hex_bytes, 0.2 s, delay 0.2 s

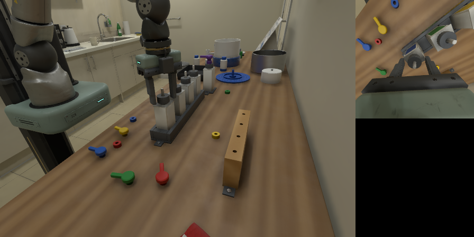R -55 202 491, 0 100 0, 82 0 57, 56. Base. Camera 330, -3 49 87, 100 7 0

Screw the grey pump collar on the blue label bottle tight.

8008008008067FD25B7DE800800800
